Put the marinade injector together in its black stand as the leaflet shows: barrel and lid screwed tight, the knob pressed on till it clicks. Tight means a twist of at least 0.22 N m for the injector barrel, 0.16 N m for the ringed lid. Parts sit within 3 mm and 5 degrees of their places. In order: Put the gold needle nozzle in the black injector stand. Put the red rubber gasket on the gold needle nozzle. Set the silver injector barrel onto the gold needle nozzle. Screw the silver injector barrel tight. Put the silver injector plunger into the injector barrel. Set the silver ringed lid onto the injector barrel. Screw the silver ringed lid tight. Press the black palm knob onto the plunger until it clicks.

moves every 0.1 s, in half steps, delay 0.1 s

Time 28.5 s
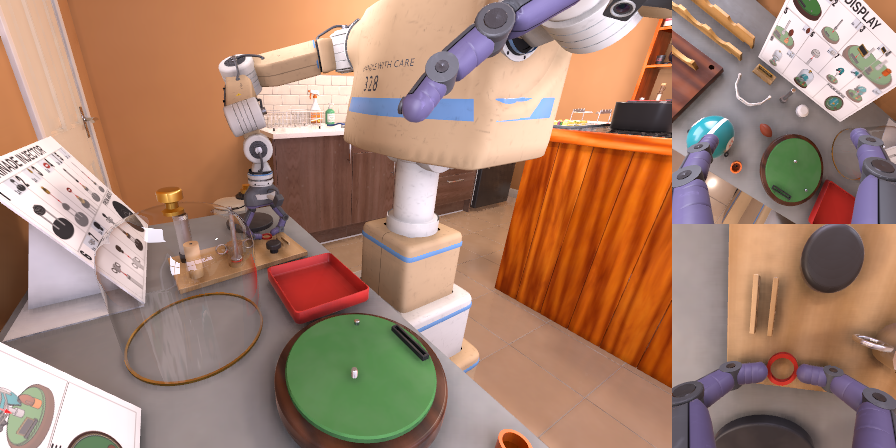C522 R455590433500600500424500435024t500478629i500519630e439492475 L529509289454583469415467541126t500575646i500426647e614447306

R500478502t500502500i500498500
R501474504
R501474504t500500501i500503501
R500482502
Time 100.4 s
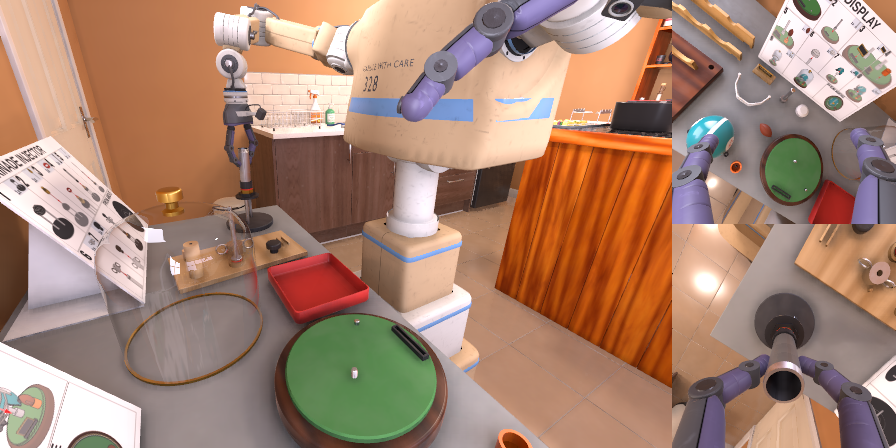C522 R437545462500600501452501412021t500481645i500518646e444457511 L529509289454583469415467541126t500575646i500426647e614447306

R504498499498526500500
R504500499498518500500
R502498502500508500500
R502498502
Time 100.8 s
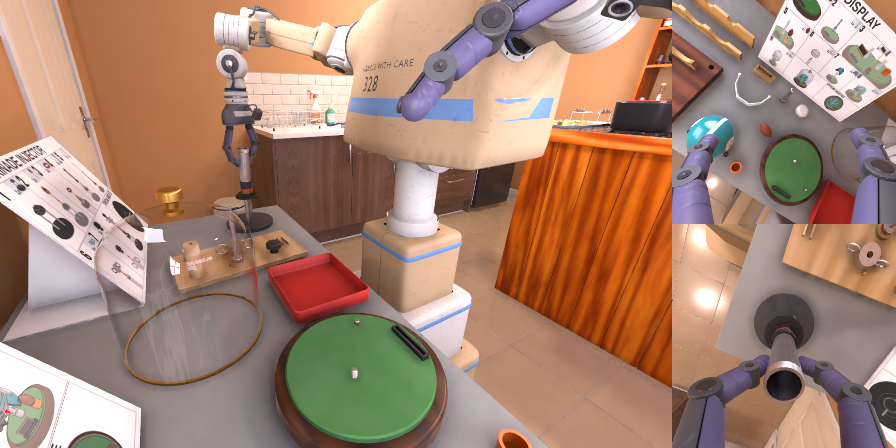C522 R437545462500600500437500422021t500481645i500518646e444457511 L529509289454583469415467541126t500575646i500426647e614447306

hold
Rt500525488i500462479
Rt500509497i500486495
Rt500499500i500501500
Rt500497500i500503500
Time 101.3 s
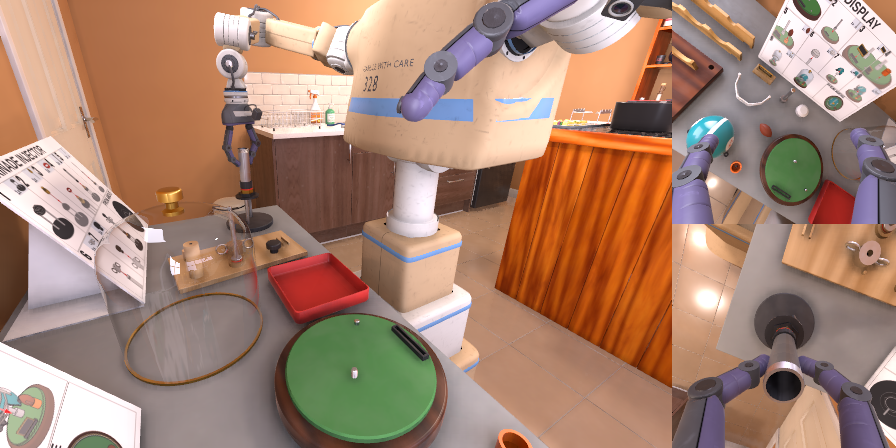C522 R437545462500600500437500422022t500480645i500519646e444457511 L529509289454583469415467541126t500575646i500426647e614447306

Rt500496500i500504500
Rt500494500i500506500
Rt500496500
Ri500503500
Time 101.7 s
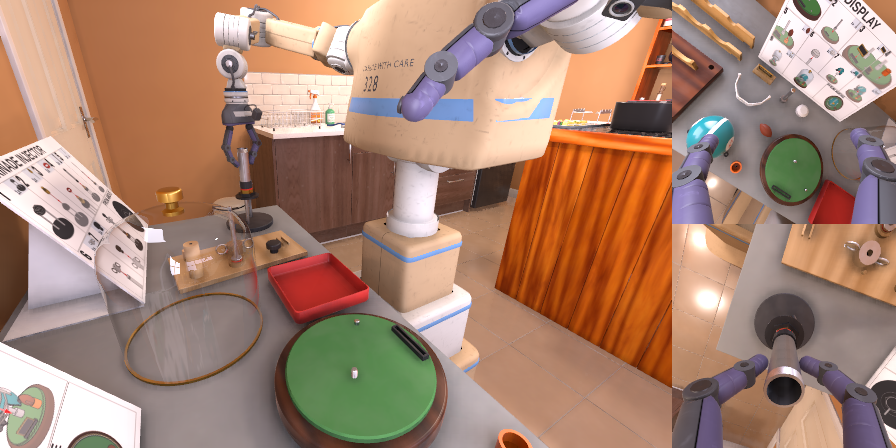C522 R437545462500600500437500422035t500474646i500525647e444457511 L529509289454583469415467541126t500575646i500426647e614447306

hold
hold
Rt500504501i500495500
hold
Rt500504500i500495500
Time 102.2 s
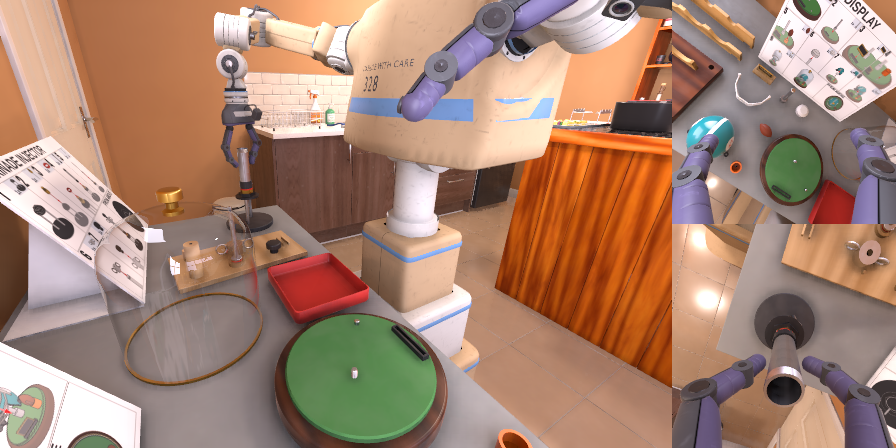C522 R437545462500600500437500422033t500475646i500525647e444457511 L529509289454583469415467541126t500575646i500426647e614447306

Rt500506500i500495500
Ri500495500
Rt500501500i500498500
Rt500512495i500480492
Rt500525488i500463480
Rt500533481i500453469
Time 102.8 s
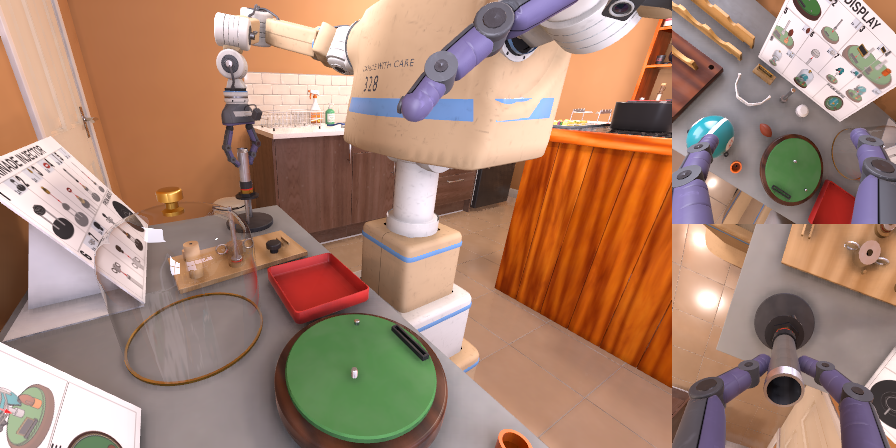C522 R437545462500600500437500422023t500480646i500520647e444457511 L529509289454583469415467541126t500575646i500426647e614447306

hold
Rt500533482
R502496500500502500500t500532482
R502496500500508500500i500453469
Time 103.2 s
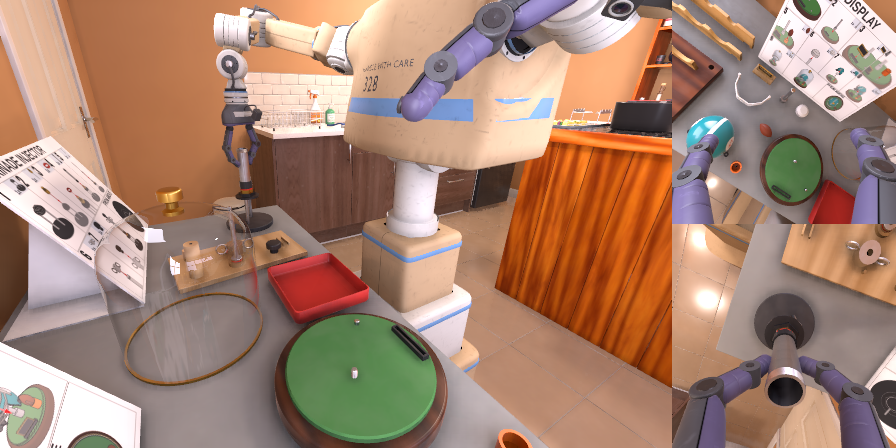C522 R437545462500600500437500423022t500482645i500519646e444457511 L529509289454583469415467541126t500575646i500426647e614447306

R502496502500514500500
R502496502500518500500
R502496502500520500500
R500496502500522500500
